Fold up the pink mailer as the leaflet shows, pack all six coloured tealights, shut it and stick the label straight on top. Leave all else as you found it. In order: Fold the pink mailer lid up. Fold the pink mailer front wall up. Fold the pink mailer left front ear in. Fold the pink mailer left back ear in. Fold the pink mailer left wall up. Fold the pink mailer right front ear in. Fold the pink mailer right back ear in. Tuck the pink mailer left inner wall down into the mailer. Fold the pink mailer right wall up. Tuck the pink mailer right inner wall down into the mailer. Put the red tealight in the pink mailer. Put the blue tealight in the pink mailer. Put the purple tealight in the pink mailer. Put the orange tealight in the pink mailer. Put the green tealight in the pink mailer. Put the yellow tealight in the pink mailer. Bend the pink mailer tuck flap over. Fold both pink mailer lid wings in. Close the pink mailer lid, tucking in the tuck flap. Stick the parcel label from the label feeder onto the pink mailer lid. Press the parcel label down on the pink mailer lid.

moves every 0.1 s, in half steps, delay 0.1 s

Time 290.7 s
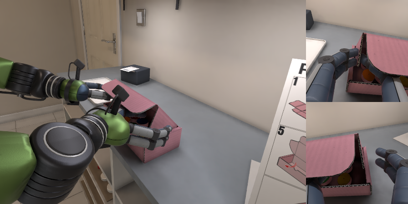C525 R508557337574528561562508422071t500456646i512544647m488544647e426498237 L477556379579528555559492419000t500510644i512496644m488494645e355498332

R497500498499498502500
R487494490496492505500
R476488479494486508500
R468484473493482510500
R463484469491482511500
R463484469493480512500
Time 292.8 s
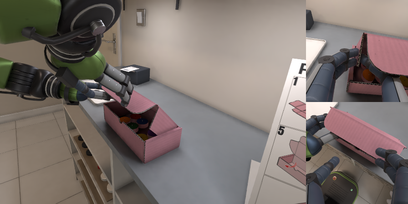C525 R482540340523579557596493472071t500456646i512544647m488544647e430499239 L477556379579528555559492419000t500510644i512496644m488494645e355498332

R563490576479484504500 Lm500509495
R545508557
R525522537494496501500
R512526524
R505520514
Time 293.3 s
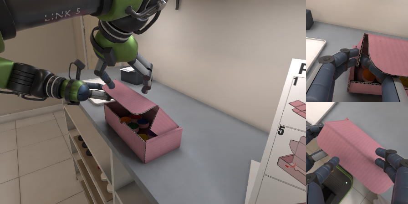C525 R492539354515587547598492484071t500456646i512544647m488544647e446500258 L477557379579528555559492419000t500510644i512497644m488494645e355498332

hold
hold
hold
hold
Rt500499499 Lt500486494i500513494
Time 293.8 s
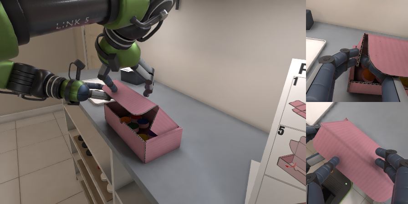C525 R493542356514587548598492484071t500456646i512544647m488544647e447500260 L477557379579528555559492419000t500510644i512497644m488494645e355498332

Lt500493497i500506497m500505498
Lt500501500i500500501m500499500
Lt500502500i500498500m500498500
Lt500503500i500497500m500497500
Lt500503500i500497500m500497500
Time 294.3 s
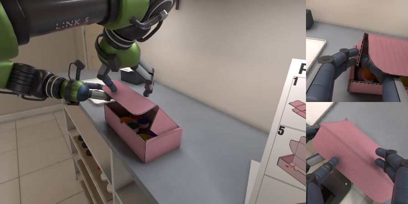C525 R493542356515587548598492484072t500455645i512544647m488544647e447500260 L477557379579528555559492419002t500512644i512495645m488492645e355498332

Rt500500501 Lt500509501i500488501m500490501
Lt500509501i500486502m500488501
Li500488502
Lt500504501i500492501m500494501
hold
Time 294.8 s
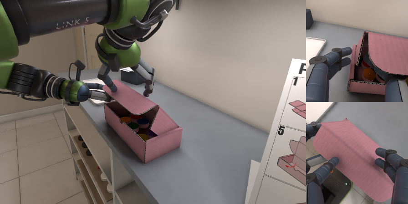C525 R493542356514587548598492484072t500455646i512544647m488544647e447500260 L477557379579528555559492419024t500522645i512481646m488480646e355498332

Lm500498500
Lm500499500
hold
Rt500501500
L490492490498508503500
L474484478493520510500
L457478470489530514500
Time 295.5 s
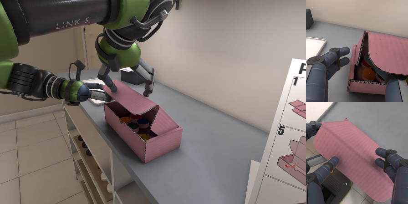C525 R493542356514587548598492484071t500455646i512544647m488544647e447500260 L477557379579528554558492419028t500523646i512478646m488478647e355498332

L443476466485534519500
L423482479483530525500
Rt500500499 L401488497480522530500
L416494521476514537500
L460496542474508541500
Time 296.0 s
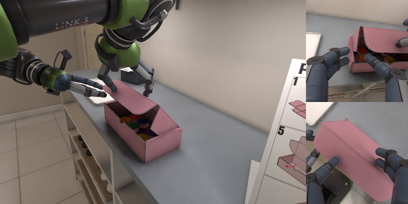C525 R493542356514587548598492484071t500456646i512544647m488544647e447500260 L466553374583543534542490410028t500523646i512478646m488478647e350495321

Rt500499500 L506496558474506543500
L536496568474504543500
L547496571474504543500
L549496570474506543500
L551496569474506543500
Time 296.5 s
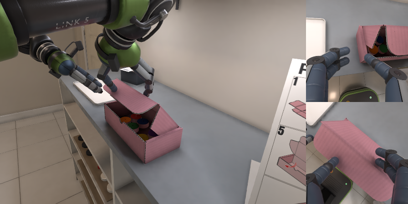C525 R493542356514587548598492484072t500455645i512544647m488544647e447500260 L464553384569569520541485410028t500523646i512478646m488478647e361498326

Rt500500501 L551494569474506543500
L556494568474506543500
L565494567477506540500
L583494563478504536500
L603496559481504531500
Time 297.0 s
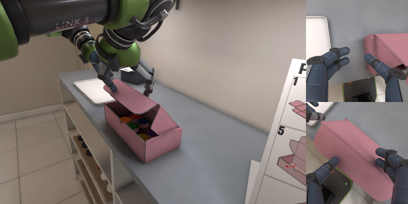C525 R493542356515587548598492484072t500455646i512544647m488544647e447500260 L474554397547588504542481411028t500523646i512478646m488478647e382500348

L617498542486504525500
Rm500499500 L619504518488504519500
L609514480493502512500
L592528439
Rt500500499m500499499 L576536410
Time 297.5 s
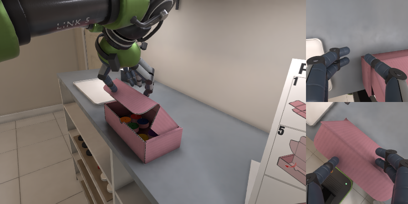C525 R493542356514587547598492484072t500455646i512544647m488544647e447500260 L496555404531595493543479412028t500523646i512478646m488478647e406491368

L567538395
L558530398
Rm500499500 L548522408
L540516418
L535512421
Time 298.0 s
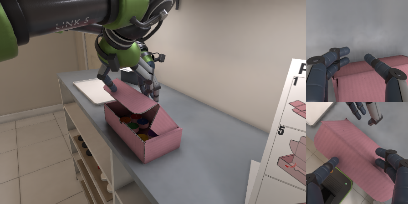C525 R493542356515587548598492484072t500455645i512544647m488544646e447500260 L509561386529595493544480412028t500523646i512478646m488478647e413489363

L529508436
Rt500501501m500499501 L516504459
hold
hold
hold
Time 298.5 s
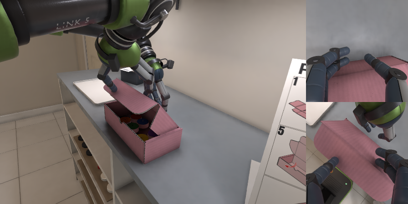C525 R493542356514587548598492484072t500455646i512544647m488544647e447500260 L515563375530595493544480412028t500523646i512478646m488478647e415489360

R498500499 L498498499
hold
R500502497501500498500
R499508492507500490500m500499500 L494498495
R500514487512500481500 L490498493
R499520482517500475500 L487498487
R500524480519502472500 L487498487500502500500
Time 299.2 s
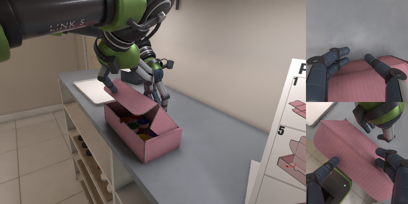C525 R493543355518585550598489484072t500455646i512544647m488543647e445500258 L515563375530595493544480412028t500523646i512478646m488478647e414490359

R501526486521502473500
R503530492521502473500t500501499
R506532499515500477500
R509532504512500481500 L498500499
R512530507508500486500t500502500
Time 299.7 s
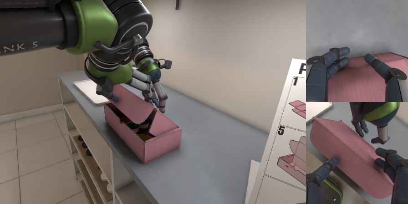C525 R494547353532573560595475481072t500454645i512544647m488543647e439500249 L513563373530595492543480412028t500523646i512478646m488478647e413491358

R514528508
R508530506507500490500
R502530501509500489500
R495532496509500489500
R493528492507502490500t500502501
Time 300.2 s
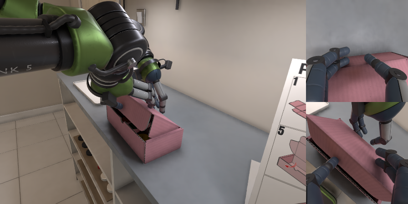C525 R496553355537568564593469480072t500455645i512544647m488544647e438500248 L513563373530595492543480412028t500523646i512478646m488478647e413491358

R495522494t500503501 Lm500499500
R497514498502502497500m500499500
hold
Rt500502500i500499500
R501504498t500505500i500496500m500495500
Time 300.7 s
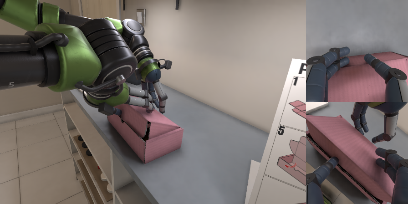C525 R495556354540564566591465479073t500455646i512544647m488545646e436500246 L513563373530595492543479412028t500523646i512478646m488478646e413491358

Rt500506500
R501504498499500502500
R501504496491490506500i500498500
R500502490482480507500t500504500i500499500
R501504486478472509500t500502500i500501500m500497501
R501506483477468507500t500501500
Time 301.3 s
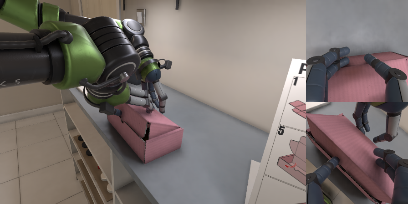C525 R494556354536567565592465485069t500456646i512540647m488545646e437500248 L513563373530595492543480412028t500523646i512478646m488478646e413491358

R496512482478466506500t500499500i500502500m500499501
R495516481481468505500t500498500i500503500m500499500
R495524484485476503500
R494526488490484503500m500497500
R494528491
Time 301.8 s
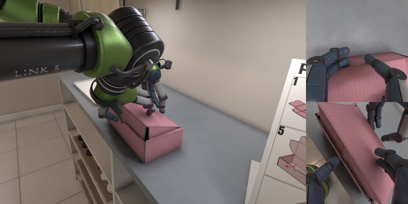C525 R494558351521576561594466509071t500456646i512543647m488546646e442500253 L513563373530595492543480412028t500523646i512478646m488478646e413491358

R495528494m500496500
hold
hold
Rm500495501
hold
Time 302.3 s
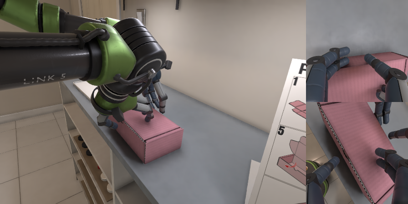C525 R493562350519577560593467513072t500456646i512543647m488546646e443500254 L513563373530595492543480412029t500523646i512478646m488477647e413491358

Lm500499501
Rm500494500
hold
Rm500493500
hold
Lm500500499
R497500498t500499500i500501500 L500496500
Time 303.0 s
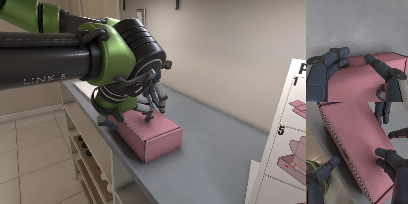C525 R493562350519577560593467513071t500456646i512543647m488545647e443500254 L513563373530595492543480412029t500523646i512478646m488477647e413491358

R497488498 L504490505
R498474496m500493499 L506478512
R500458487 L500460523m500501500
R501448476m500502500 L490442530
R503438457m500505501 L479430534
R506436449499504502500 L474432541503500500500
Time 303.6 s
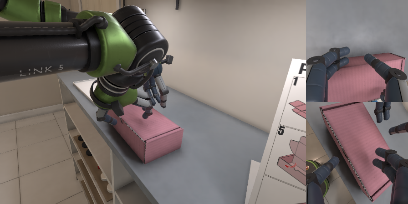C525 R493557348518578560594468513069t500455646i512544647m488539646e441500253 L514558376530595492543479412029t500523646i512478646m488477646e413491359

R514450458497516508500m500503500 L473456558515502494500
R521470476493530512500 L476482580527506488500
R527488491491540518500 L478502594538508484500
R531494499490544520500 L475508602543510483500
R530496500491546521500 L473506601545510484500
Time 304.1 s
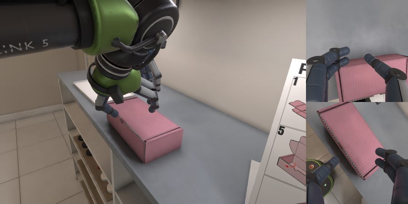C525 R497549341521580556596473502072t500455646i512544647m488544647e439500251 L509551389535594502540487409028t500523646i512478646m488478646e408492360

R530496500493546520500 L467504598547512485500
R528494499493546520500 L466500597547514488500
R530494497491546518500 L462498592547514488500
R531494499490546520500 L461494591547514491500
R531496499490546520500 L460492588546516492500
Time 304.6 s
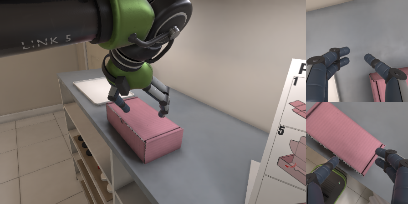C525 R503548341525587543595486473072t500455646i512544647m488544647e442500253 L503552409545585527532513406028t500523646i512478646m488478646e403494361

R533496500491546521500 L457492586546516495500
R531496499491546521500 L455490582546516495500
R533494500493546520500 L452488576547518498500
R531494499491546518500 L448488574547518501500
R531496499491546518500 L449486570546520502500
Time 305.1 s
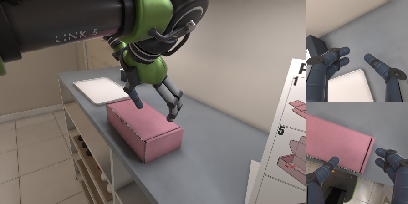C525 R510548341523593529583496445072t500455646i512544647m488544647e447500257 L495550427552572546522540411028t500523646i512478646m488478646e397496360

R531496499490546520500 L446486567545520504500
R531496499491546521500 L445486561545520507500
R530494500491542518500 L443484557544520508500
R521496499495530514500 L443484555544520511500
L441484551543522513500
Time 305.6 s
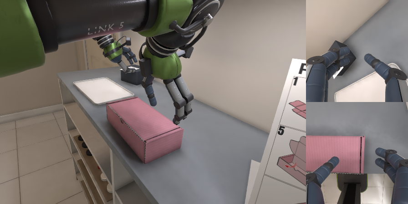C525 R516548340517597516563502422072t500455646i512544647m488544647e452499261 L485547441558557558509566426028t500523646i512478646m488478646e392497358

L440486545542522514500
L440486542541522516500
L438488538539522518500
L438488535540522520500
L437490533539524522500
